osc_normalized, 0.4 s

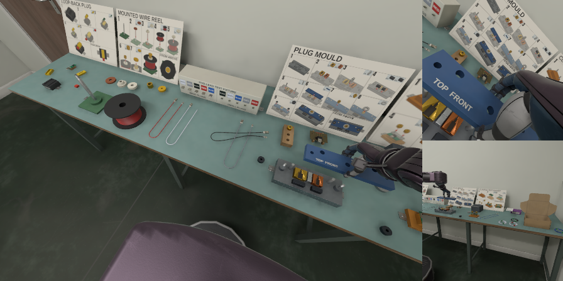R 446 -250 182, 0 0 -100, 100 0 0, 48, tips 13 9 105, 20 70 106, 6 70 106, -8 35 47, -18 35 43. Base. Camera 117 27 601, 50 22 -84, 40 -92 0

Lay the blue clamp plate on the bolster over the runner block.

[0.000, 0.000, 0.000, 0.000, 0.000, 0.000, 0.18, 0.000, 0.000, 0.000, 0.000, 0.000, 0.000, 0.000, 0.000, 0.000, 0.000, 0.000, 0.000, 0.000, 0.000, 0.000, 0.007, 0.053, -0.006]
